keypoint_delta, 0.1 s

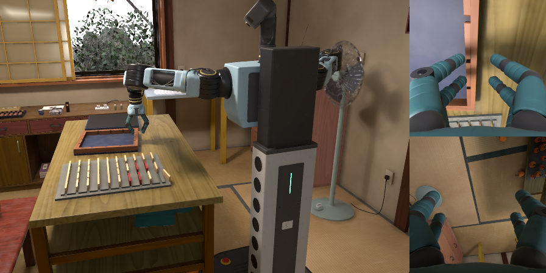R 323 436 1873, 0 100 0, -100 0 -9, 102, tips 18 -59 131, 19 59 131, -19 59 131, -19 -59 131. L -329 524 1693, 1 100 0, 98 -1 19, 33, tips 19 25 131, 19 -25 131, -19 -25 131, -19 25 131. Base. Camera 587, 0 31 95, 100 0 0

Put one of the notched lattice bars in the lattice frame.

R500500500496500500505500500t500500500i500500500m500500500r500501500 L494508500498500499497500502t500500500i500500500m500500500r500500500 B500500500
